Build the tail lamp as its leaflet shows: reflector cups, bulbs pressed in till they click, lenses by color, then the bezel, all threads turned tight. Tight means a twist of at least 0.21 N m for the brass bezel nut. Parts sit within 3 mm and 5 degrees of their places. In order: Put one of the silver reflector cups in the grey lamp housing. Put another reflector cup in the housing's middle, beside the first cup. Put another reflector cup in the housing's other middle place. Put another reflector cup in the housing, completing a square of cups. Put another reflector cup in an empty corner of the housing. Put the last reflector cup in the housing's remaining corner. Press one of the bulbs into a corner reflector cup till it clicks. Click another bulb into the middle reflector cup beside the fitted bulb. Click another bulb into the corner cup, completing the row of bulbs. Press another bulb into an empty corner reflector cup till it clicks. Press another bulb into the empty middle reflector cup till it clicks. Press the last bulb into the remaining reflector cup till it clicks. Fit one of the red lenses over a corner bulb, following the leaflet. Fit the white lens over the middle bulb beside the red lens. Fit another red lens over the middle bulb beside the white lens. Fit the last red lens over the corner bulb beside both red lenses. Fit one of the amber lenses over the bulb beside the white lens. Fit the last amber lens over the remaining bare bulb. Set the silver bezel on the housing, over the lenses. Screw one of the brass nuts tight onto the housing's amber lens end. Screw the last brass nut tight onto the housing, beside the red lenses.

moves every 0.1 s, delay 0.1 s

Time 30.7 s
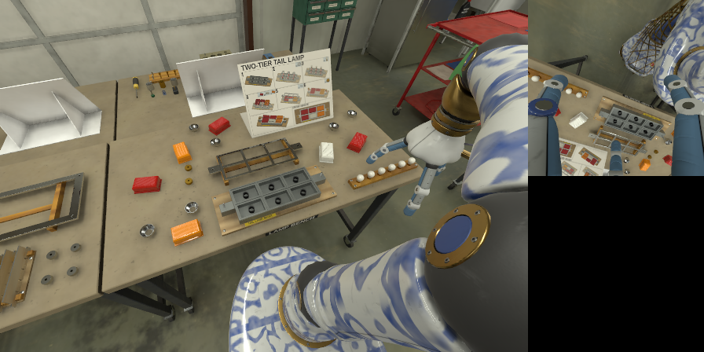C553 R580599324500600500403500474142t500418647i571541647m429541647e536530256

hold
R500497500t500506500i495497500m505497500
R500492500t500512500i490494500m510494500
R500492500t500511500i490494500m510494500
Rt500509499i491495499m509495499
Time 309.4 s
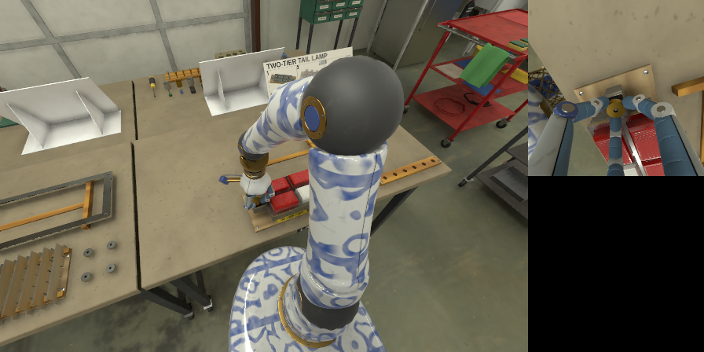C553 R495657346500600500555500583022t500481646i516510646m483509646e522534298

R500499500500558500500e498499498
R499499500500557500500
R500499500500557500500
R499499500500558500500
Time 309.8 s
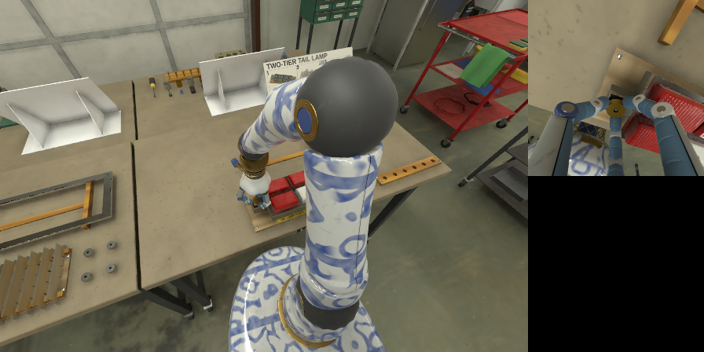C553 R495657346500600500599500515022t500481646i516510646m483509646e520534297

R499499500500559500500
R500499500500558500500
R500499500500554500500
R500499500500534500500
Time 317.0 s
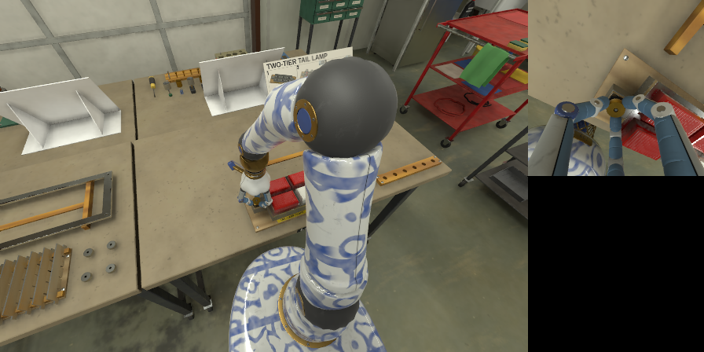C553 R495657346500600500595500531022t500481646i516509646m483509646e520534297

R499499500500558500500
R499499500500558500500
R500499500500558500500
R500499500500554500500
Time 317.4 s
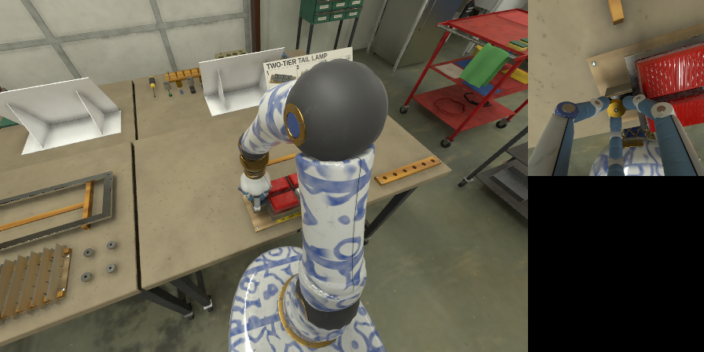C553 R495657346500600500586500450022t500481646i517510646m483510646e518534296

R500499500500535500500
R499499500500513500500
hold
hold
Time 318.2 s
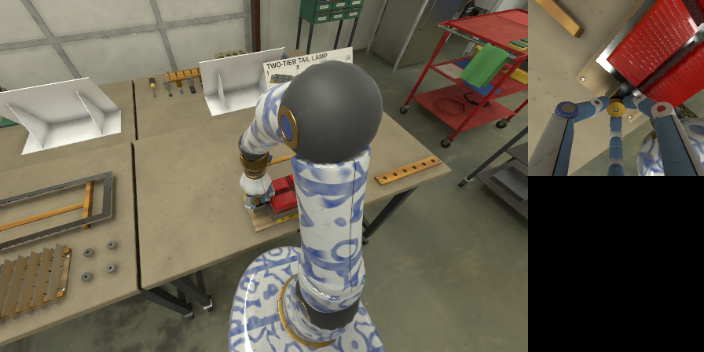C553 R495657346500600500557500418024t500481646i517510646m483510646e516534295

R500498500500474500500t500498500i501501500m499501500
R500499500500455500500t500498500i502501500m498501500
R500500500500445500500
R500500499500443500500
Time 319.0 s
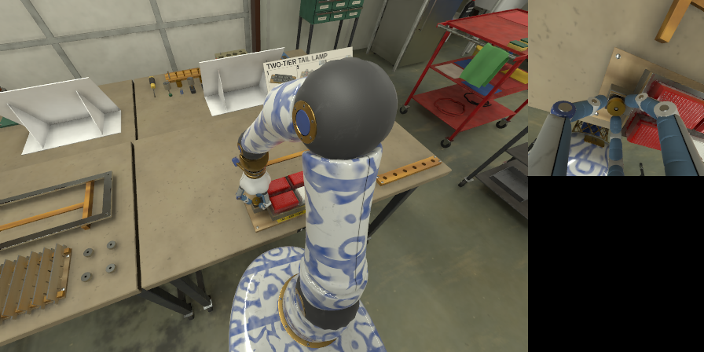C553 R495656346500600500595500531031t500477646i521512647m479512647e520534297

R500500500500443500500
R500500500500443500500
R500500500500443500500
R500499500500444500500
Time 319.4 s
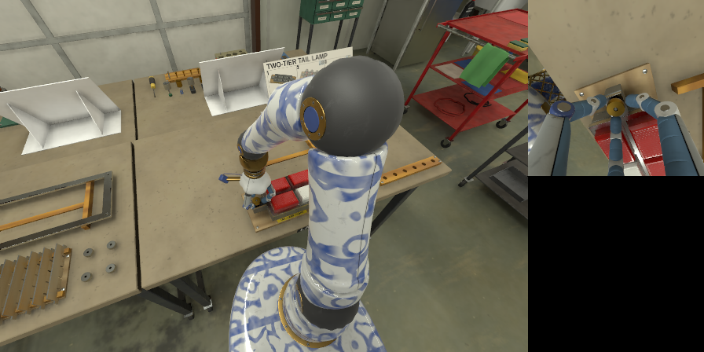C553 R495656346500600500540500592032t500476646i521512647m479512647e522534298

R500499500500444500500
R500500500500443500500
R500500500500443500500e510501505
R500500500500443500500
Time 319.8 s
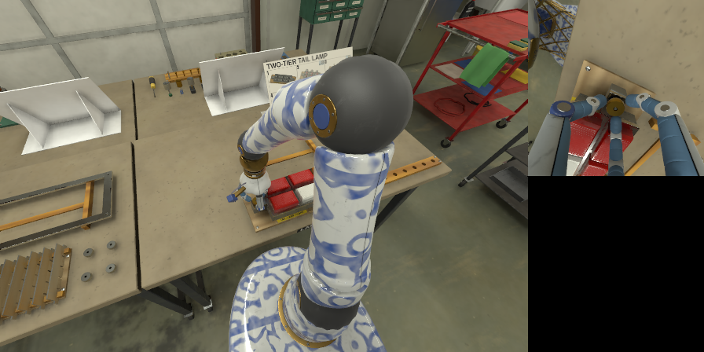C553 R495656346500600500461500592033t500476646i521512647m479512647e524534298

R501500500500443500500
R500500500500443500500
R500500500500443500500
R500500500500443499500
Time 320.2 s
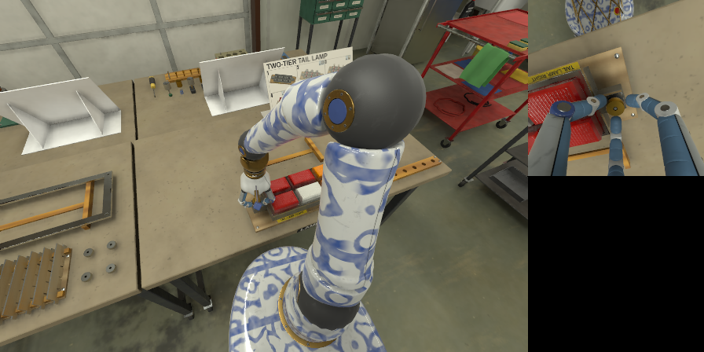C553 R495656346500600500406500533033t500476646i521512647m479512647e528535300

R500499500500444499500
R500499500500445500500
R500501500500456500500
R500502500500468500500t500502501i497498500m502499500
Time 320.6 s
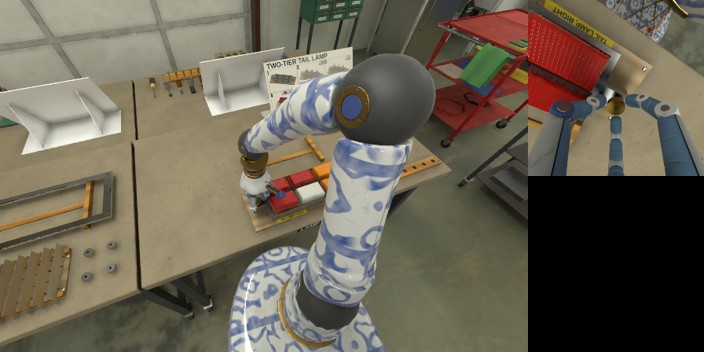C553 R495656346500600500410500456033t500476646i521512647m479512647e532535302

R500501500500481500500t500504501i496497500m504498500
R501500500500492500500t500504500i495497500
R500500499500501500500t500505500i496497500m504497500
R500500500500509500500t500502499i497498499m502499499
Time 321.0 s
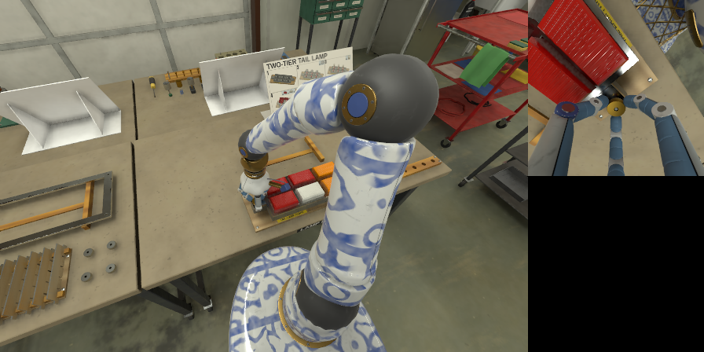C553 R495656346500600500423500436025t500479647i518510647m482510647e534536304

R500500500500528500500t500505497i493496496m506497497
R500500500500548500500t500506497i492496495m507496496
R499499500500558500500i491497496
R500499500500559500500t500507497i490497496m507494496
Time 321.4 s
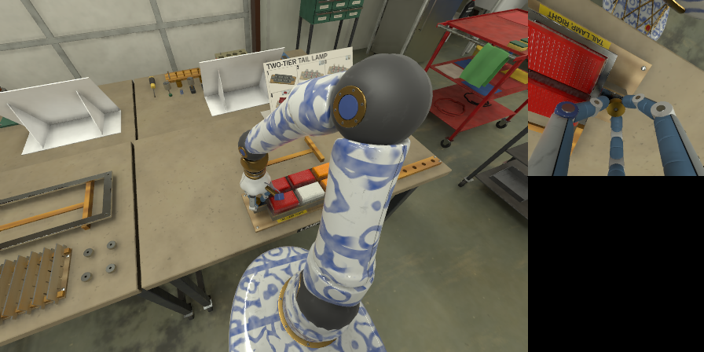C553 R495657346500600500402500480023t500480646i518508646m484511646e532535303

R500499500500559500500t500508497i489497496m507493496
R500499500500559500500i488497495m508493496
R500499500500560500500t500508497
R499499500500559500500m508493496e495499497
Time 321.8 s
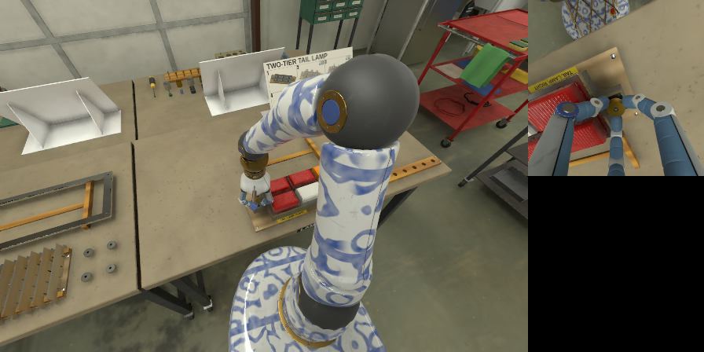C553 R495657346500600500421500561023t500481646i517509646m484510646e527535300

R499499500500559501500m508492495
R500499500500560501500
R500499500500559500500
R500499500500559500500
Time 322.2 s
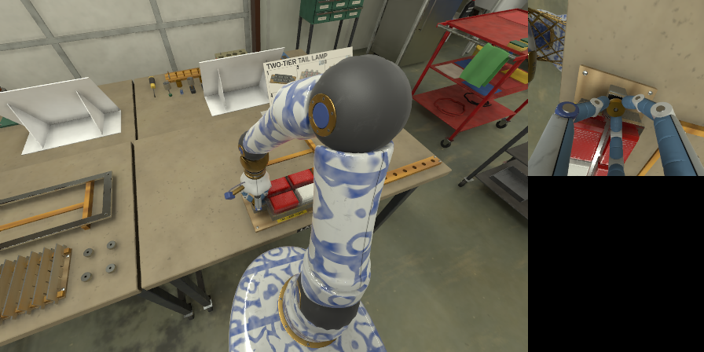C553 R495657346500600500494500600022t500481646i517509646m483510646e524534299

R500499500500560500500
R500499500500559500500
R500499500500559500500
R500499500500559500500t500507497i491498496m507493496
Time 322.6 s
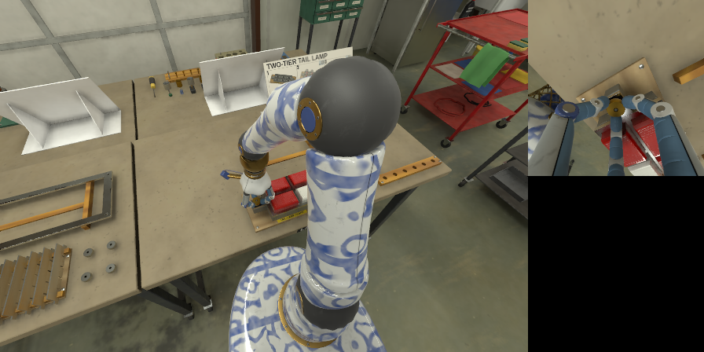C553 R495657346500600500572500570022t500481646i517509646m483510646e521534298

R500499500500560500500t500505498i492499497m505493497
R500499500500560500500
R500499500500559500500t500506497i490498496m507492496
R500499500500559500500t500505498i492499497m505493497
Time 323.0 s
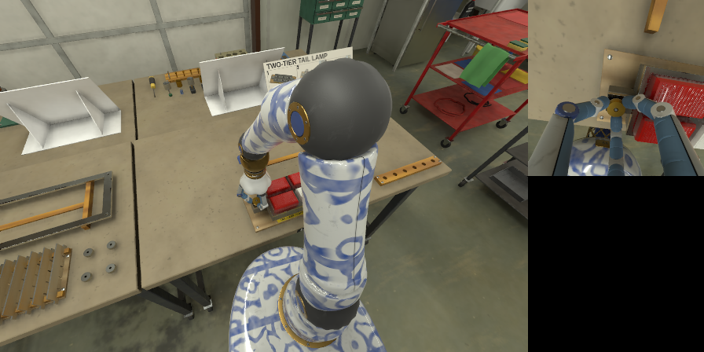C553 R495657346500600500600500491023t500481646i517509646m483510646e519534296

R500499500500560500500i491499497
R499499499500555500500i492499497
R499499500500535500500
R500499500500514500500i490499496
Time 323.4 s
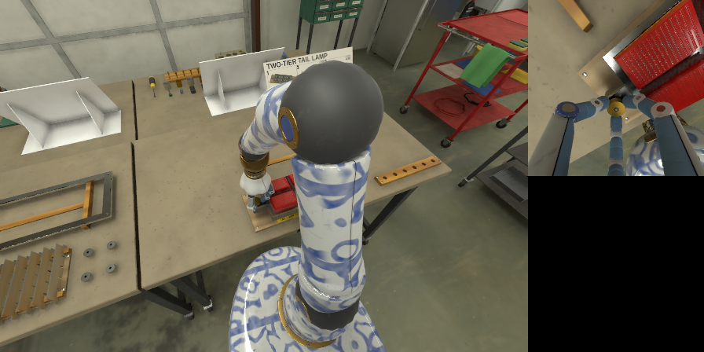C553 R495656346500600500563500422024t500481646i518509647m483510646e516534295

Rt500506497i488499495m508495496
Rt500506497i487498494m510495495
Rt500505498i490498496m508496496
R500499499500501499500t500501500i497500499m503498499
R500499499500502499500t500499500i501500500m499500500
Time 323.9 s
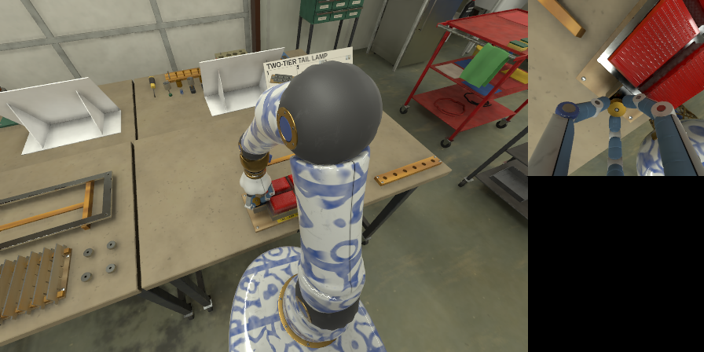C553 R495656346500600500558500418023t500481646i518509646m482508646e516534295

R500499499500503500500t500499500i501501500m498501500
Rt500498500i501502500m498501500
R500499500500499500500t500498500i501502500m497501500
R500499500500493500500t500498500i501502500m498501500
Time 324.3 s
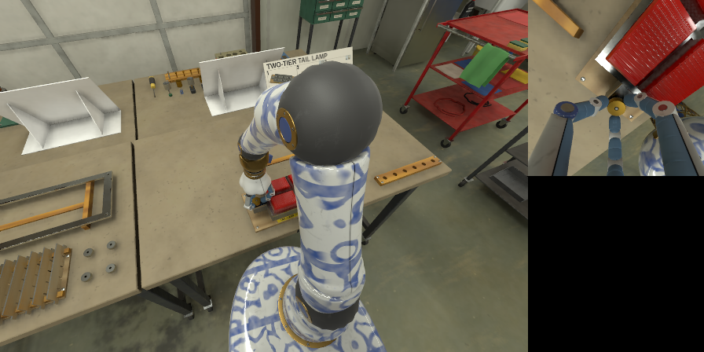C553 R495656346500600500556500417028t500479646i520510647m480509646e516534295

R500499500500473500500
R501499500500453500500t500498500m500502500
R500499500500442500500e509500504
R500500500500440500500
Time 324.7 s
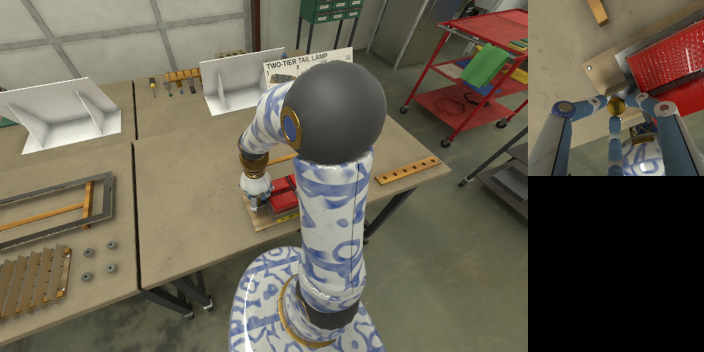C553 R495656346500600500587500451031t500477646i521512647m479511646e517534295

R500500501500440500500
R500500500500440500500
R500500500500440500500
R500500500500440500500
